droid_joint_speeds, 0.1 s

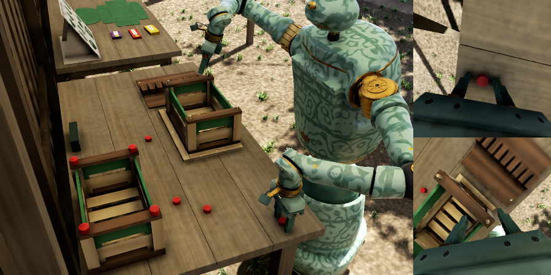R joints 141 69 -111 128 -126 114 -129, 450 -332 187, 23 -15 -96, -55 -83 0, 66. L joints 80 72 -76 117 112 -103 77, 447 351 5, 0 0 -100, 1 -100 0, 50. Torso joints 217. Base. Camera 918 1011 869, -27 -76 -59, -94 34 0

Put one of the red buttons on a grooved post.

[0.00, 0.00, 0.00, 0.00, 0.00, 0.00, 0.00, 0.40, 0.00, 0.01, 0.00, 0.00, 0.02, -0.02, 0.00, 0.91, 0.000, 0.000, 0.000, 0.00]
